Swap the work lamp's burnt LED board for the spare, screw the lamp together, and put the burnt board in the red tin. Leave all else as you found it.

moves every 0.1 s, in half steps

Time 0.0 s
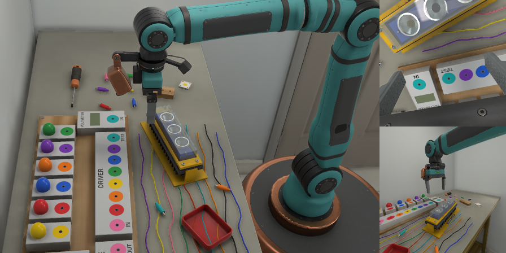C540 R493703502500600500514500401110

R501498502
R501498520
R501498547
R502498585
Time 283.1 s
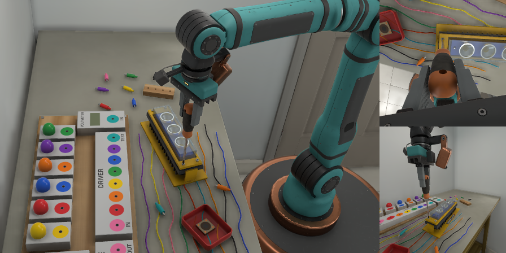C540 R518688475500600500435500576032

R501486502500464500500
R501486502500426500500
R504490502500394500500
R503496500500370500500
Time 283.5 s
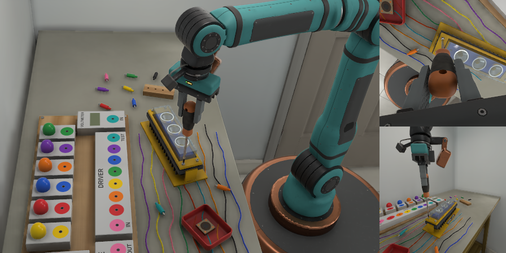C540 R518686475500600500408500540032

R503496500500362500500
R501498502500358500500
R503498503498358501500
R503498503498358501500
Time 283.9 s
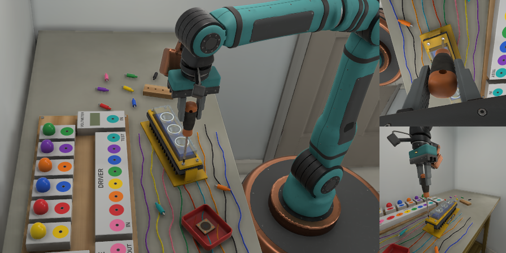C540 R518686475500600500408500460032

R503496503498358501500
R501496502500358500500
R501498502500356500500
R501498502500356500500
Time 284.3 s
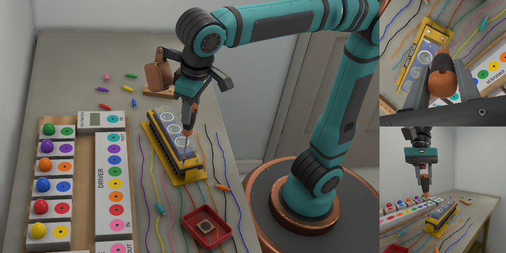C540 R518686475500600500458501409032

R501498502498358501500
R501496502498358501500
R501498502500358500500
R503498503500358500500
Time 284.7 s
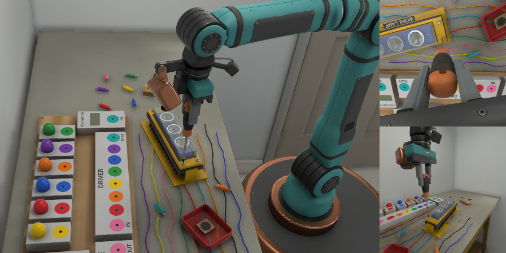C540 R518686475500600500549500413032

R504498502500358500500
R504498502499358498500
R501496502499356498500
R501498502500356500500
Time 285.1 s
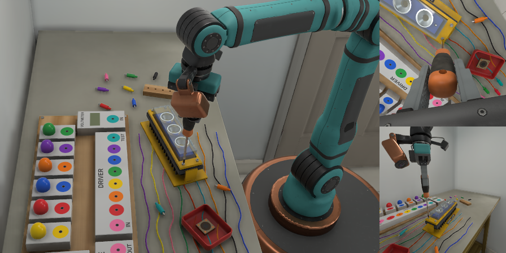C540 R518687475500600500597500477032

R501498502500358500500
R501498502500358500500
R501498502502364499500
R501502502500396500500
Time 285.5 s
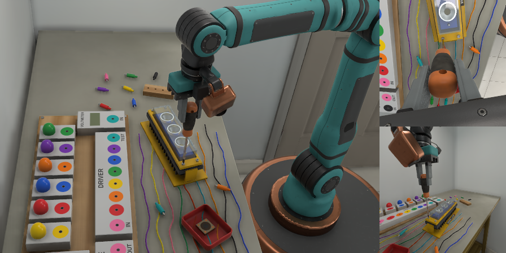C540 R518687475500600500588500547032

R501508502500444500500
R503508503500516500500
R501504502500576500500
R501500502500616500500
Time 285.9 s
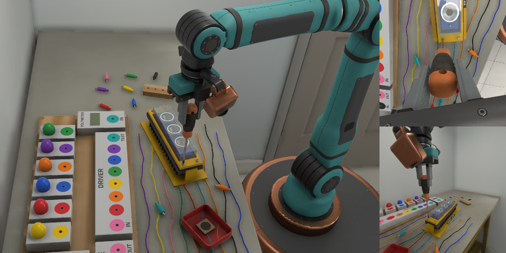C540 R518688475500600500588500547032

R501500502500632500500
R501500502500638500500
R503500500500638500500
R503500500500638500500
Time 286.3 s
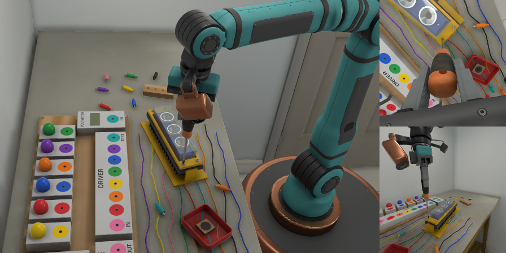C540 R518688475500600500596500471032

R503500500500638500500
R501500502500640500500
R501500502500640500500
R501500502500638500500
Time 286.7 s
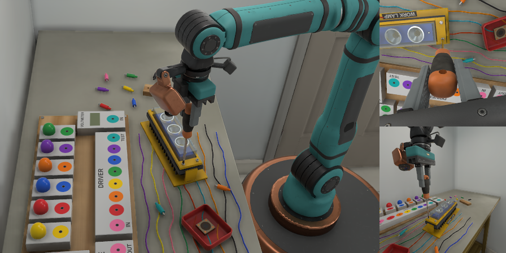C540 R518688475500600500546500411032

R504500502500638500500
R504500502500638500500
R503500500500638500500
R501500502500638500500
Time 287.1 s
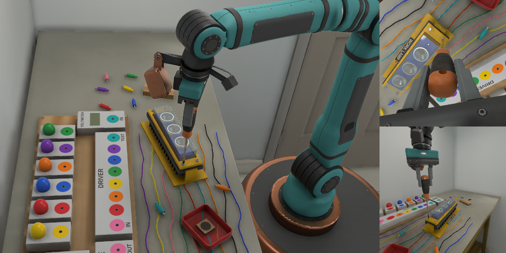C540 R518688475500600500478500402032

R501500502502638499500
R501500502500640500500
R503500500500640500500
R503500500500638500500
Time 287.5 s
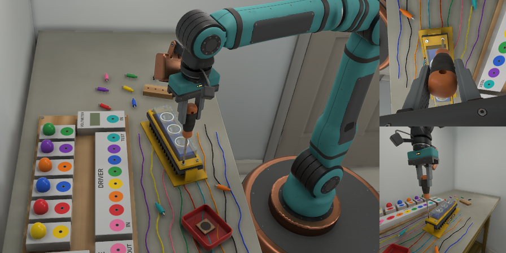C540 R518688475500600500410500457032

R503500500500638500500
R501500502500638500500
R501500502500638500500
R501500502500638500500
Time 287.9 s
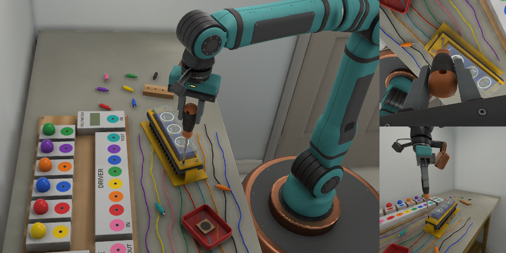C540 R518688475500600500406500534032

R501500502500632500500
R501500502500594500500
R501500502500552500500
hold
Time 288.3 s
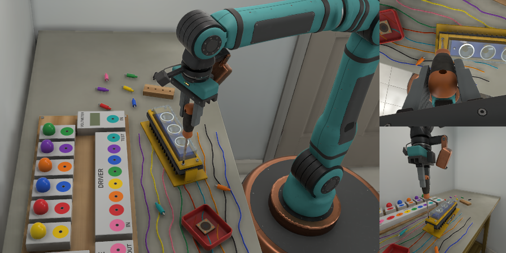C540 R518688475500600500434500575032

hold
hold
hold
R501492502500486500500
R501486502500466500500
